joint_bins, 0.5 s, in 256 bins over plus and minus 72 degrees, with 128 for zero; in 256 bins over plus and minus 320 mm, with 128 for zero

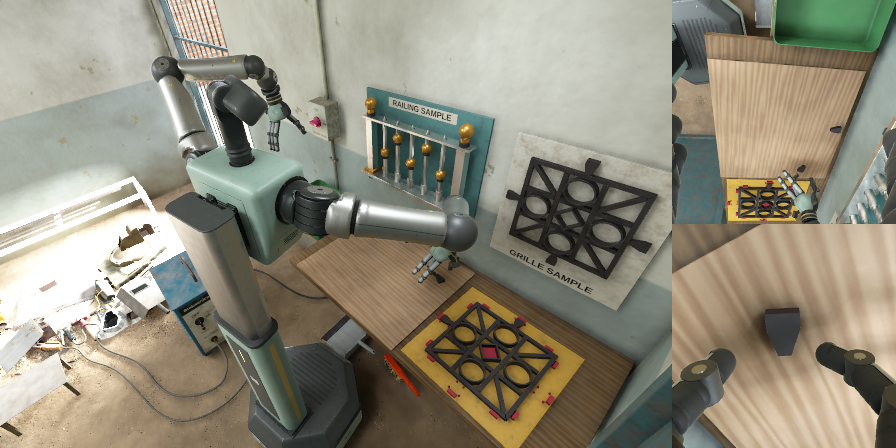R joints 69 62 -93 88 -67 -8 -33, 492 -419 65, 1 2 -100, -84 54 0, 52, tips 0 -41 145, 23 103 129, 0 28 147, -23 103 129. L joints -17 135 40 119 -63 45 -33, 444 245 488, 5 -17 -98, 98 -17 8, 126, tips 0 76 145, 23 -74 147, 0 -74 147, -23 -74 147. Torso joints 840. Base. Camera -403 -732 1058, 57 53 -63, 61 -78 -10

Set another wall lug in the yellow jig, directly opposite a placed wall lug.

126 126 127 125 130 127 123 74 128 130 128 128 128 128 128 128 128 128 128 128 128 128 128 128 128 128 128 255 128 128 128 128 128 128 128 128 128 128 128 128 128 128 128 128
